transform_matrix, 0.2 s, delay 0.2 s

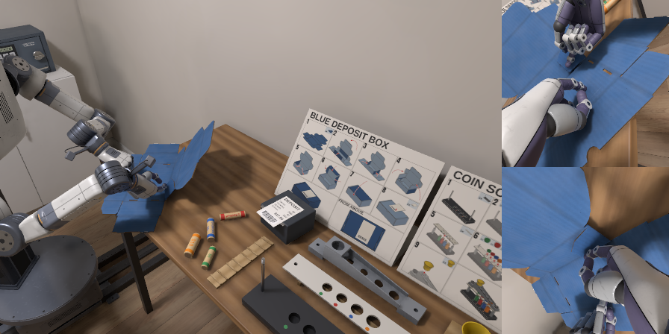R 598 -54 857, -15 97 -19, 47 -10 -88, 0, tips 33 78 95, 28 108 122, 5 40 64, -10 38 59, -22 37 54. L 493 -17 780, 15 -4 -99, -96 23 -16, 0, tips 33 -78 94, 29 -110 121, 5 -40 64, -10 -38 59, -22 -38 55. Base. Camera 962 -979 1553, -3 81 -58, 100 4 0
right matrix: 0.871 0.468 -0.152 0.598 0.221 -0.095 0.971 -0.054 0.440 -0.879 -0.186 0.857; gripper: 0.000; thumb: 0.033 0.078 0.095; index: 0.028 0.108 0.122; middle: 0.005 0.040 0.064; ring: -0.010 0.038 0.059; little: -0.022 0.037 0.054
left matrix: -0.235 -0.960 0.153 0.493 -0.972 0.231 -0.042 -0.017 0.005 -0.159 -0.987 0.780; gripper: 0.000; thumb: 0.033 -0.078 0.094; index: 0.029 -0.110 0.121; middle: 0.005 -0.040 0.064; ring: -0.010 -0.038 0.059; little: -0.022 -0.038 0.055
base: 0.000 0.000 0.000

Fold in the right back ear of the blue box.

right matrix: 0.872 0.467 -0.149 0.581 0.219 -0.097 0.971 -0.090 0.439 -0.879 -0.187 0.875; thumb: 0.033 0.078 0.094; index: 0.029 0.109 0.122; middle: 0.005 0.040 0.063; ring: -0.009 0.038 0.059
left matrix: -0.235 -0.963 0.134 0.494 -0.972 0.232 -0.033 -0.016 0.001 -0.138 -0.990 0.776; thumb: 0.032 -0.078 0.094; index: 0.029 -0.109 0.122
